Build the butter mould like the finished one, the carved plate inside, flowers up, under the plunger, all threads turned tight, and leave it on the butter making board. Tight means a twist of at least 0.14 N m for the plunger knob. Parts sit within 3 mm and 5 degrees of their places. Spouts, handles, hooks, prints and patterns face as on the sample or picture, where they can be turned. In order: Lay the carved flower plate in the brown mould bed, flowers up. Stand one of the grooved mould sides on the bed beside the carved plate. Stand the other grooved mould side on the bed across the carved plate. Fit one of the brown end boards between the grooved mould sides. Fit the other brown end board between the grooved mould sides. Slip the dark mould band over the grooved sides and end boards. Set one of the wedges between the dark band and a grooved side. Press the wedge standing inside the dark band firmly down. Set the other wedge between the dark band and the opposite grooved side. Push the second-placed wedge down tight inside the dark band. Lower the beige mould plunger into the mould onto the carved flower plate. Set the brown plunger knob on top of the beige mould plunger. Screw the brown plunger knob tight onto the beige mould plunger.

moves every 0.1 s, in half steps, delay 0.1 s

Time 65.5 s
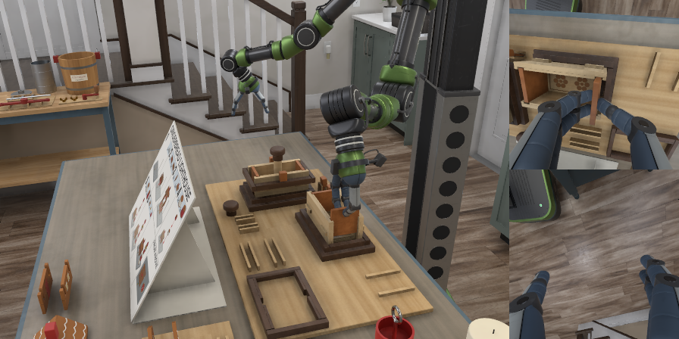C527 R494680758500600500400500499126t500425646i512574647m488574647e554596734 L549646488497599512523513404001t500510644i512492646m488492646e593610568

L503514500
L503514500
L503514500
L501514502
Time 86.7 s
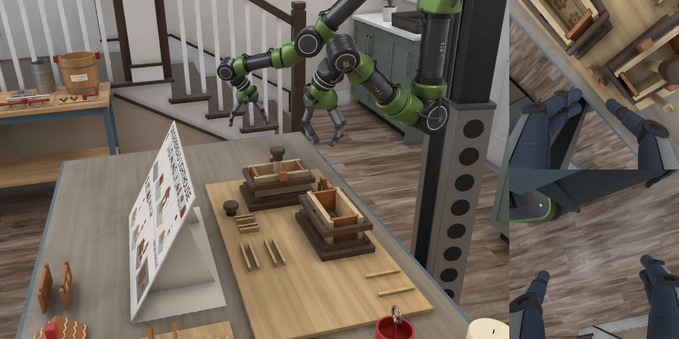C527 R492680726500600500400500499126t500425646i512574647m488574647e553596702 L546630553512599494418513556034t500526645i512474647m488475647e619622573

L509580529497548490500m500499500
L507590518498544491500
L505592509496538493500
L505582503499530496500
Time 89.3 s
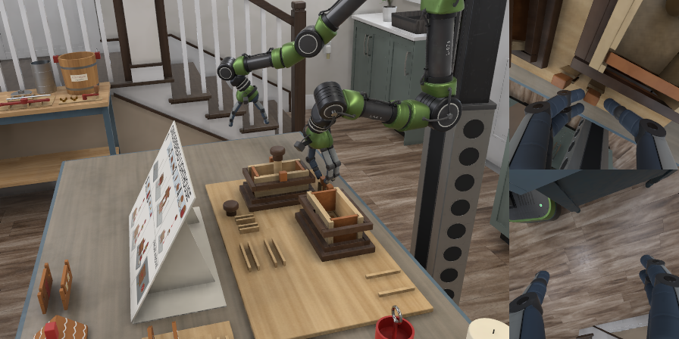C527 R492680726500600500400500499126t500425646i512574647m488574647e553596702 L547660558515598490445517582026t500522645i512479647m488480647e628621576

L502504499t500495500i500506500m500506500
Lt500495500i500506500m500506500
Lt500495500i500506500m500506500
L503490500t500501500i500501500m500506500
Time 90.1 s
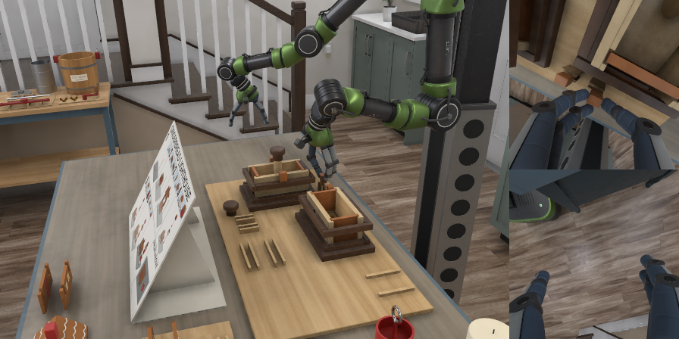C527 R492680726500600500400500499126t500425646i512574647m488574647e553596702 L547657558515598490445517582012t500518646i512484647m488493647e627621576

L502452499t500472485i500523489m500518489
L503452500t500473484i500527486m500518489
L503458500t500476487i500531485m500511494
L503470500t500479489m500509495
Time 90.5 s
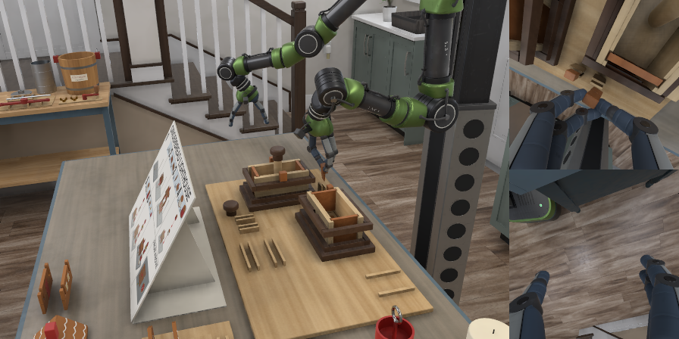C527 R492680726500600500400500499126t500425646i512574647m488574647e553596702 L547650558515598490445517582000t500510642i512482647m488505640e625621575

hold
hold
hold
hold
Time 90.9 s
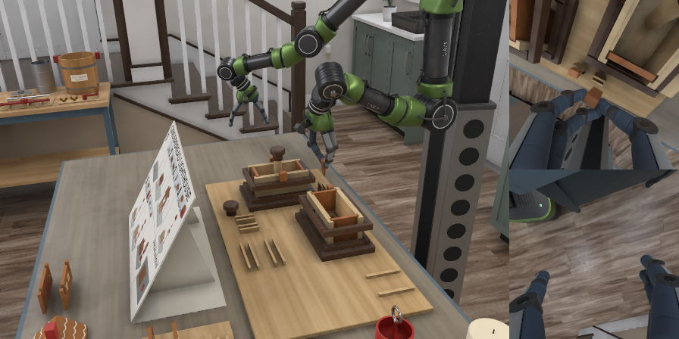C527 R492680726500600500400500499126t500425646i512574647m488574647e553596702 L547647558515598490445517582000t500510642i512482647m488505640e624621575

hold
B501495500
B504486500
B507475500
B509465500
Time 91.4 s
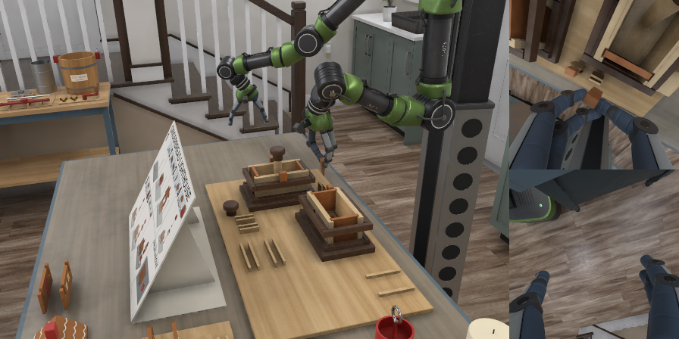C527 R492680728500600501400500499126t500425646i512574647m488574647e552596704 L546648560515598491445516582000t500510642i512482647m488505640e623621577

Lt500479490i500532484 B511457501
B513450501
B515445501
B515442501
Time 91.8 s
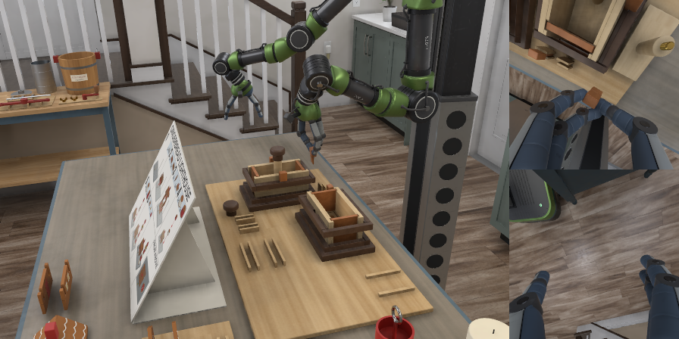C527 R486680749500600500400500499126t500425646i512574647m488574647e547596722 L540647582515598490445517582000t500510643i512482647m488505640e618621595

B516440501
Li500533483 B516439500
B516440500
B515444501
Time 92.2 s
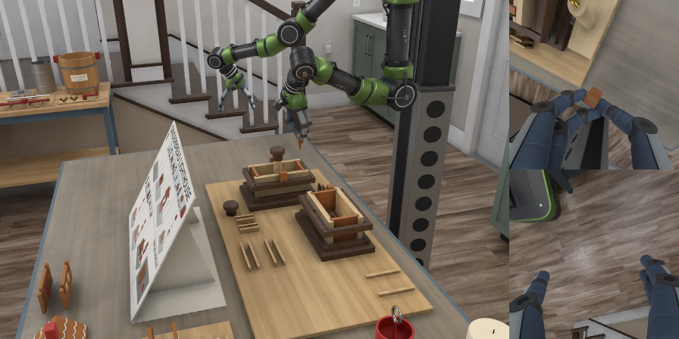C527 R478680775500600500400500498126t500425646i512574647m488574647e539596748 L533647608515598490445517582000t500510643i512482647m488505641e611621622

B513448501
B512454500
B510462500
B508472500
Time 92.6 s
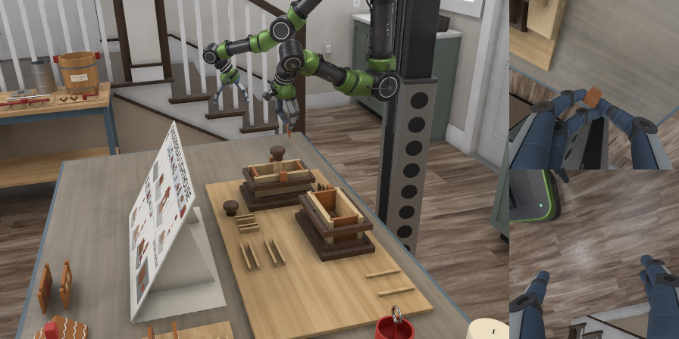C527 R472681798500600500400500498126t500425646i512574647m488574647e533596771 L527647630515598490445517582000t500510643i512482647m488505640e605621645

B505481500
L504500492 B502491500
hold
hold
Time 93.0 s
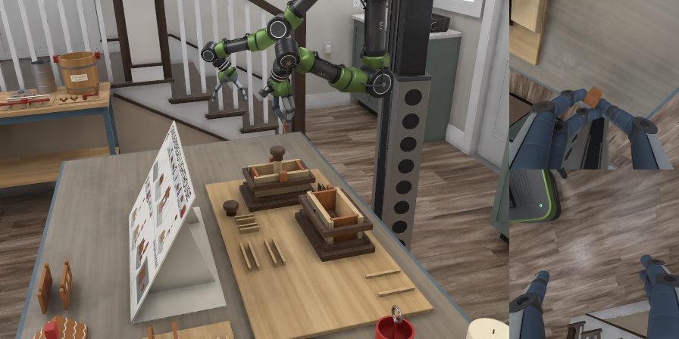C527 R470681804500600500400500498126t500425646i512574647m488574647e531596780 L525647637515598490445517582000t500510643i512482647m488505640e602621654

hold
hold
hold
Lt500480490i500534482
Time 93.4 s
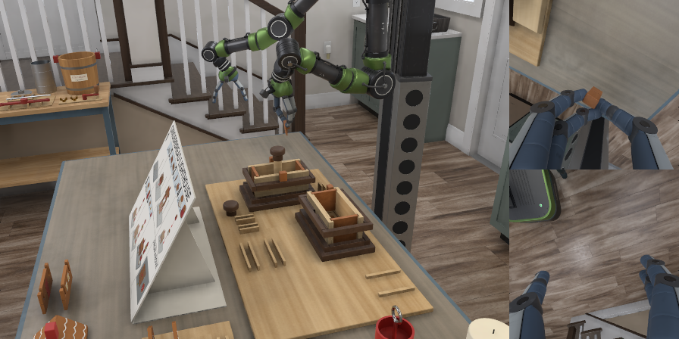C527 R470680803500600500400500498126t500425646i512574647m488574647e531596780 L525647636515598490445517582000t500510643i512482647m488505641e603621654

hold
hold
hold
L493488495500500506500
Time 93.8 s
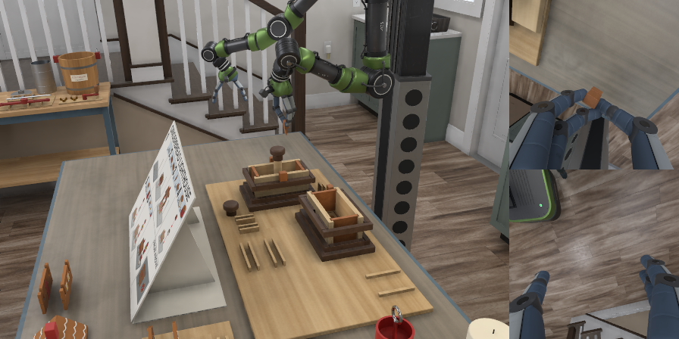C527 R470680804500600500400500498126t500425646i512574647m488574647e531596780 L525647636515598490445517582000t500511643i512482647m488505640e602621654

L479474494499502511500
L459454480500506521500
L444440461499510530500
L432436435497514537500
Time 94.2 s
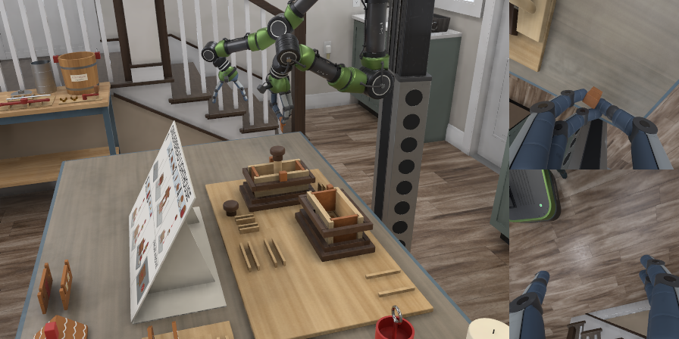C527 R470680804500600500400500498126t500425646i512574647m488574647e530596780 L521643635508599490445513583000t500511643i512482647m488505640e601622653

L426440413494518539500
L428450393490522540500
L433458381484526537500
L438468374477528535500
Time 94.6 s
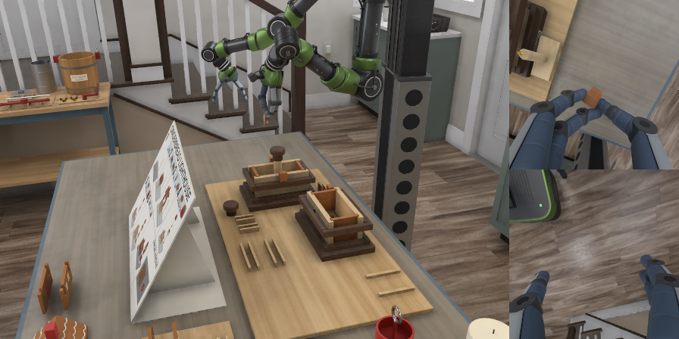C527 R470680804500600500400500498126t500425646i512574647m488574647e531596780 L509634621486598487452505588000t500511643i512482647m488505640e592622650

L440472370472528532500t500481491i500535481
L446476368465530527500
L452478365460532524500
L458480363453534519500
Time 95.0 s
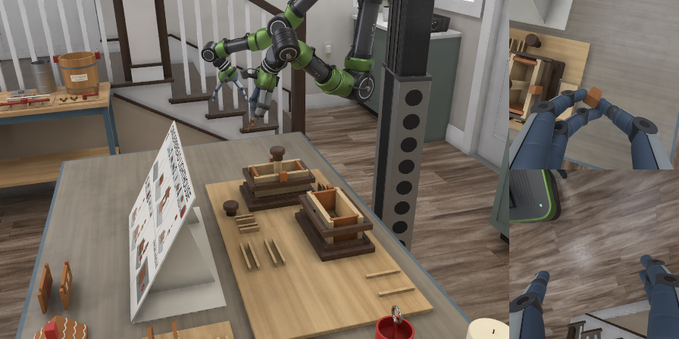C527 R470680804500600500400500498126t500425646i512574647m488574647e531596780 L499630600467591476465512593000t500511643i512483647m488505640e583621643

L465482362446536514500
L473482360438538508500
L483482360432542500500
L493482359427546488500
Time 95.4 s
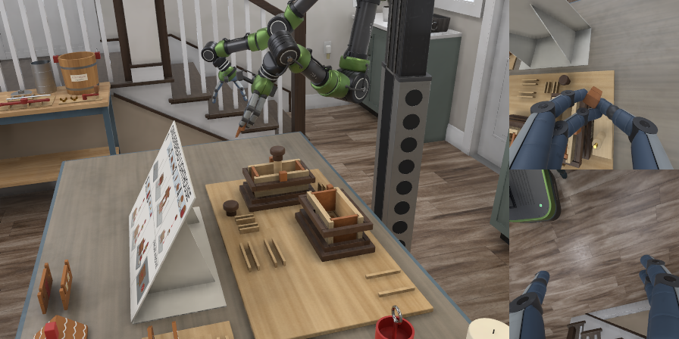C527 R470680804500600500400500498126t500425646i512574647m488574647e531596780 L492627578454579459482537591000t500511643i512483647m488505640e577619636

L504484363423552476500
L517486368422556466500
L527488377426558455500
L538492390432560445500
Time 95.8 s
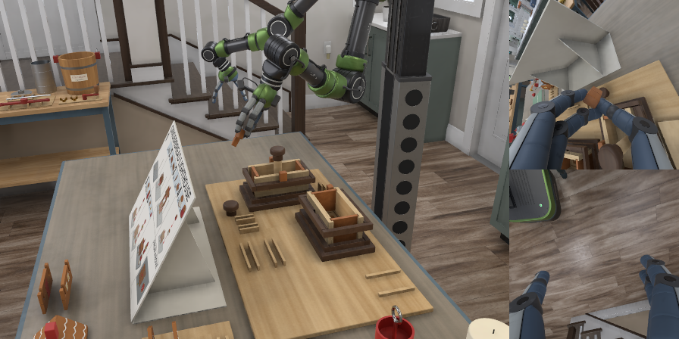C527 R470680804500600500400500498126t500425646i512574647m488574647e531596780 L492624555448564443512571569000t500511643i512483647m488506640e573617629

L545494402439560437500
L554498415448560429500
L560500423457560424500
L568506432470560418500
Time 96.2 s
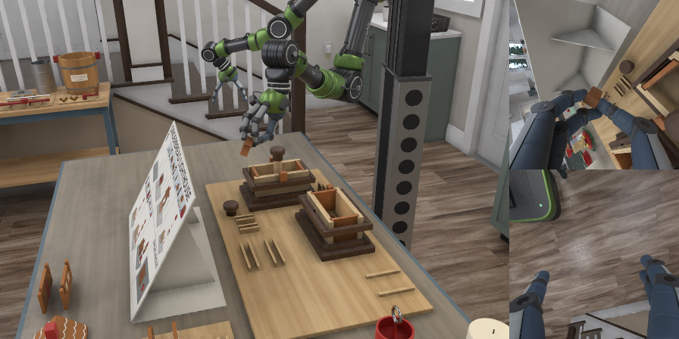C527 R470680804500600500400500498126t500425646i512574647m488574647e531596780 L499623539450562440555577533000t500511643i512483647m488506640e570615624

L573508441480560415500
L578512450492560413500
L580512456505560412500
L582514464518560416500
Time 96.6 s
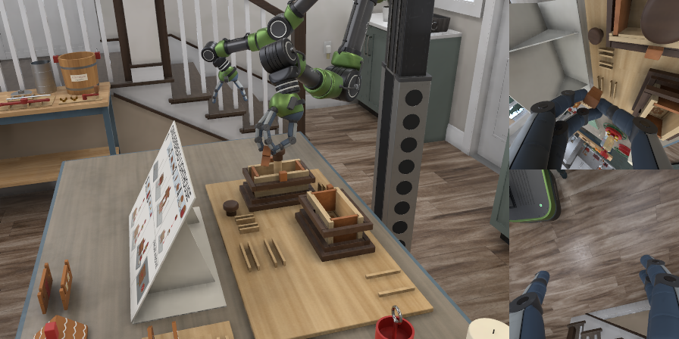C527 R470680804500600500400500498126t500425646i512574647m488574647e531596780 L510625530462576448589545501000t500511643i512483647m488506640e567612619

L579514470531562422500
L576514472543564430500t500481491i500535480m500508495
L572512468551568439500
L561508446547574450500
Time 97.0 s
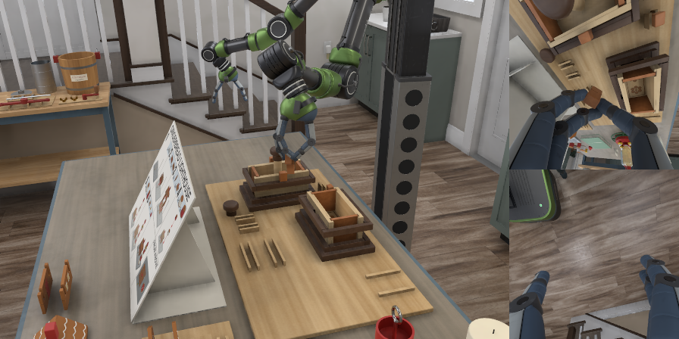C527 R470680804500600500400500498126t500425646i512574647m488574647e531596780 L523629525484595472596508472000t500511644i512483647m488506640e564607611

L549506419540578464500
L536508404525574477500
L525516400514564486500
L516532411505554493500
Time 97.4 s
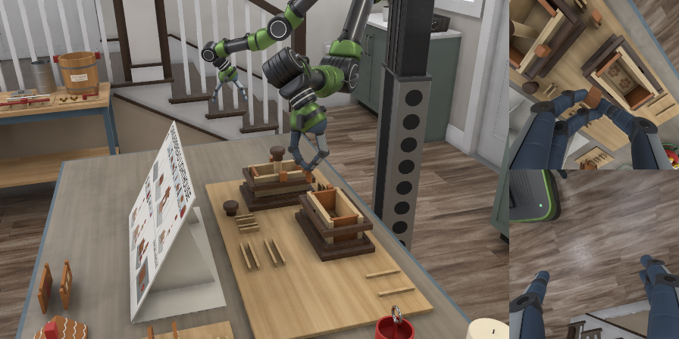C527 R470680803500600500400500498126t500425646i512574647m488574647e531596780 L530630513498600496577499437000t500512644i512483647m488506640e562599599

L509546424500546497500
L504554449497534500500
L501550473497524500500
L502536490
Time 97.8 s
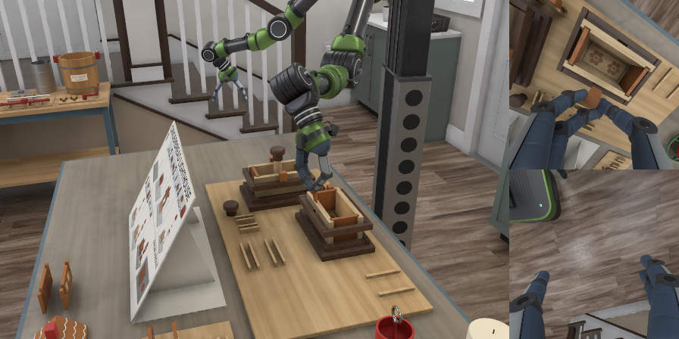C527 R470680803500600500400500498126t500425646i512574647m488574647e531596780 L532638501500600498560499420000t500512644i512483647m488506640e562593592

L502520499498506501500
hold
hold
hold
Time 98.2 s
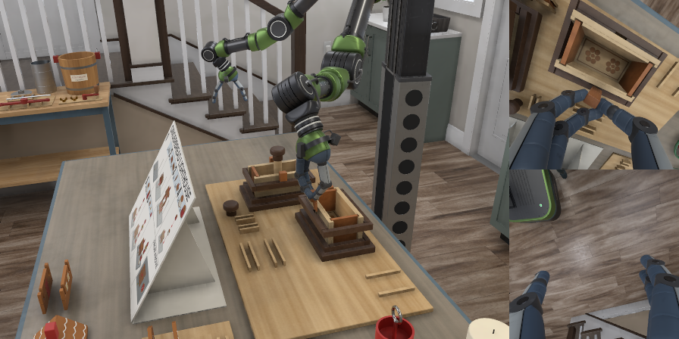C527 R470680804500600500400500498126t500425646i512574647m488574647e531596780 L532641500500600498557498418000t500512644i512483647m488506640e563594592

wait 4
L501496504
hold
hold
L503496503
hold
hold
L503498503
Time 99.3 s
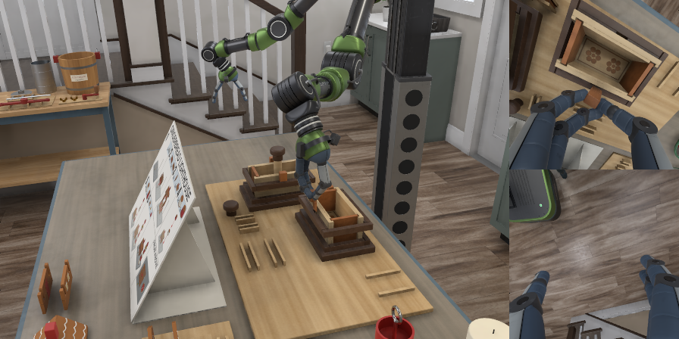C527 R470680803500600500400500498126t500425646i512574647m488574647e531596780 L531641500499600497557498418000t500512644i512483647m488506640e563594592

L503498503500496497500
L502500506502494493500
L501500507501490492500
L502504506501492492500
L502506506
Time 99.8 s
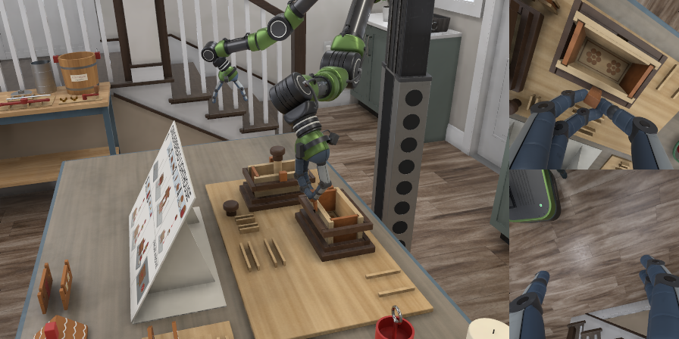C527 R470680803500600500400500498126t500425646i512574647m488574647e531596780 L532641501502600498559497419000t500512644i512483647m488506640e562593592

L501506504t500481491i500535479
L501504504
L502502506
L502502506501500502500
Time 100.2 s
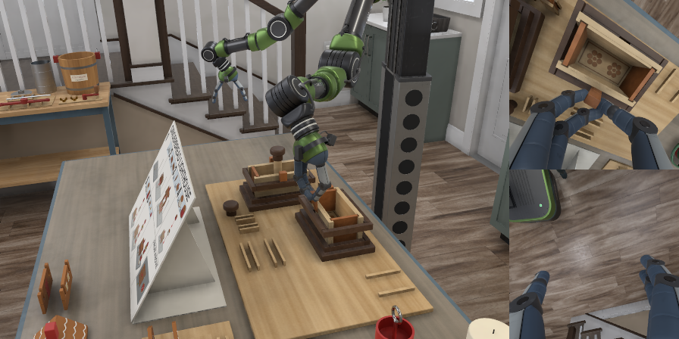C527 R470680803500600500400500498126t500425646i512574647m488574647e531596780 L532643501504600498560496420000t500512644i512484646m488506640e561593591

L503502503506500500500
L503502500510500502500
L503502495515500503500
L504502492518500506500
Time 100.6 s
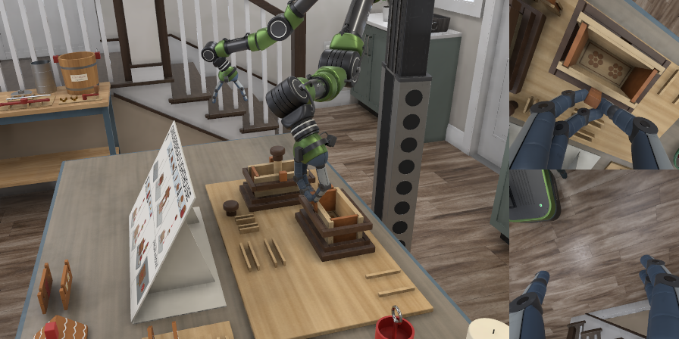C527 R470680803500600500400500498126t500425646i512574647m488574647e531596780 L532643501504600501560498420000t500512644i512484646m488507640e561592591

L507502489521500506500
L507504489524500506500
L507502489519500504500
L506502495514500504500
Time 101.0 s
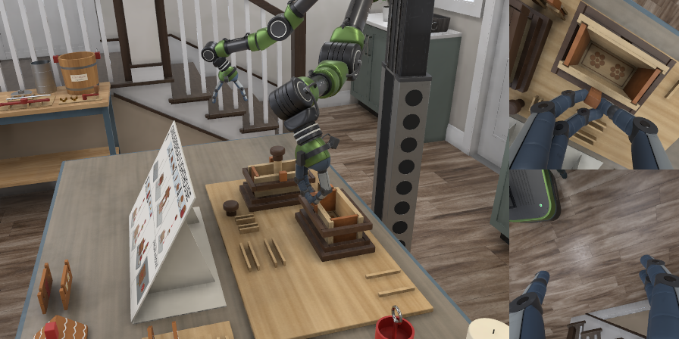C527 R470680804500600500400500498126t500425646i512574647m488574647e531596780 L532644500502599511560508421000t500512644i512484646m488507640e560585584

hold
hold
hold
hold
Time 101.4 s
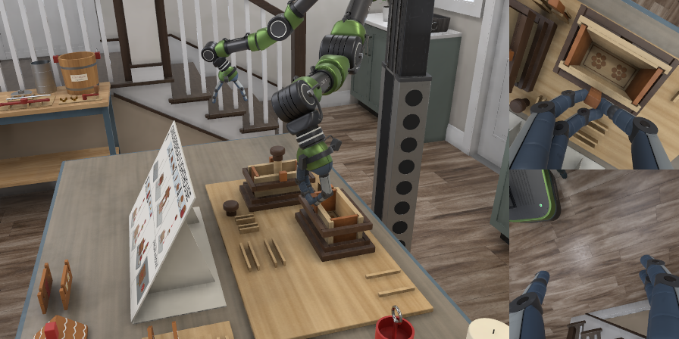C527 R470680804500600500400500498126t500425646i512574647m488574647e531596780 L532644499500598517560514421000t500512644i512484646m488507640e560580581

L503500503497498500500
L503502503496498498500
L503504503495498497500
L504506505
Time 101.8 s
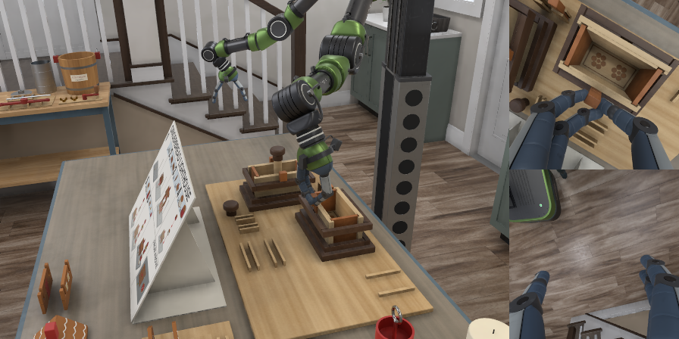C527 R470680804500600500400500498126t500425646i512574647m488574647e531596780 L532644499500599517561513422000t500512644i512484646m488507640e560581581

L504512505496500498500
L504516505
L504520505
L504524505
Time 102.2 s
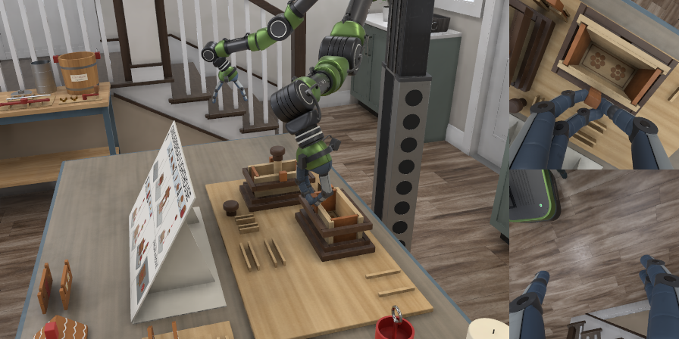C527 R470680804500600500400500498126t500425646i512574647m488574647e531596780 L532644499501599514561511421000t500512644i512484646m488507640e560581582

L505530503
L507532505
L507532505t500474485i500527490
hold
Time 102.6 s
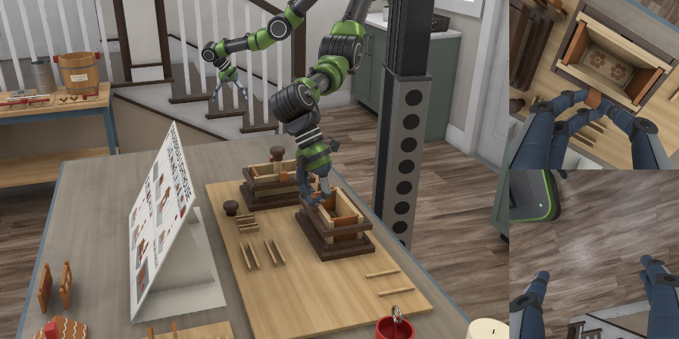C527 R470681804500600500400500498126t500425646i512574647m488574647e531596780 L532645499501599514561510421000t500512644i512484645m488507640e560581582

hold
hold
hold
L504524505t500478488i500531486
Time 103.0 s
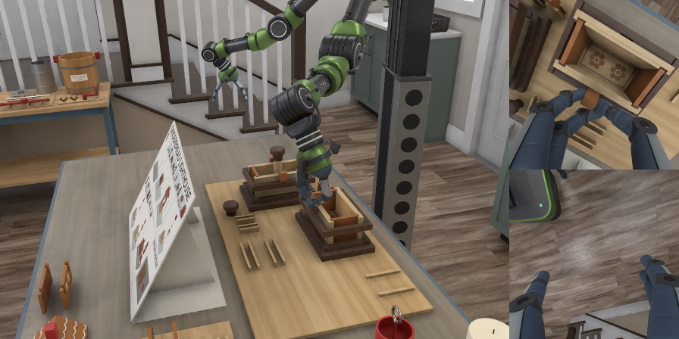C527 R470680804500600500400500498126t500425646i512574647m488574647e531596780 L532646499501599514561510421000t500508641i512481648m488506640e560581582

L504528502
L504534502
L504536502
L505534503
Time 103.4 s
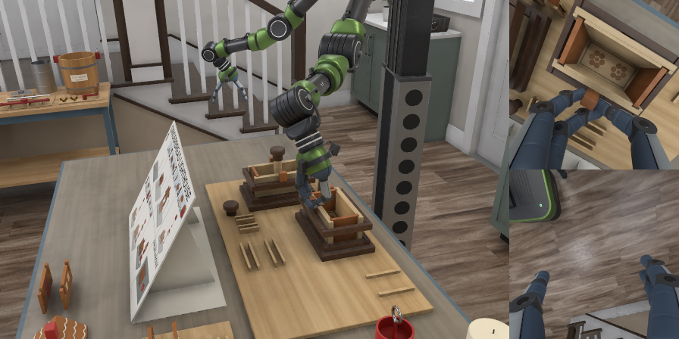C527 R470681804500600500400500498126t500425646i512574647m488574647e531596780 L532647499501599514561511421000t500508641i512481648m488506640e559580581

L505530503
hold
hold
hold
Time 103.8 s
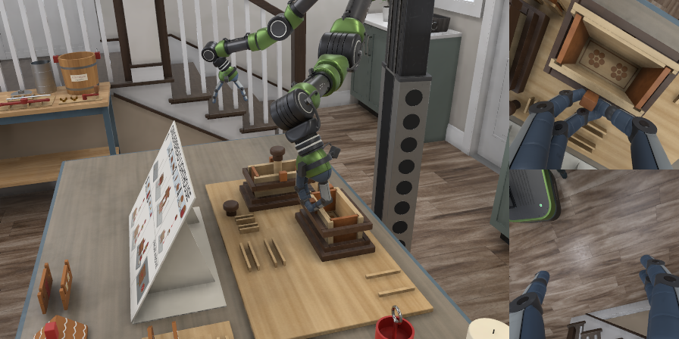C527 R470680804500600500400500498126t500425646i512574647m488574647e531596780 L532649499501599514561511421000t500508641i512480648m488506640e559579580

L505516503t500484492i500524491m500506497
L504508502t500494498i500509498m500502499
L504502502t500501500i500499500m500499500
L503494503t500502500i500498500m500498500
L503480503t500502499i500498499m500497500
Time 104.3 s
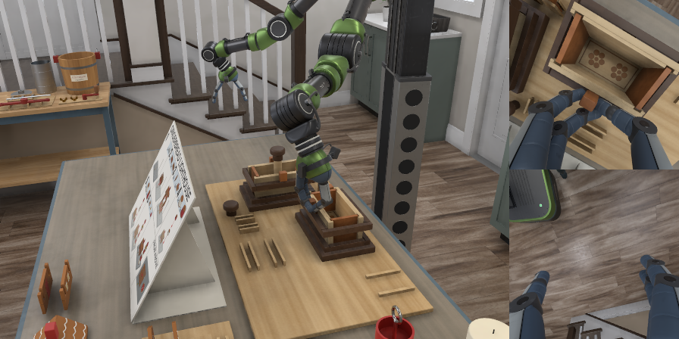C527 R470680804500600500400500498126t500425646i512574647m488574647e531596780 L532649499501599515561511421001t500509642i512479648m488505640e559579581

L503468503t500503500i500497500m500496501
L504458502498502501500t500508502i500496499m500481505
L504456502498504501500t500509503m500479506
L505466496497516505500t500508503i500501499m500479505
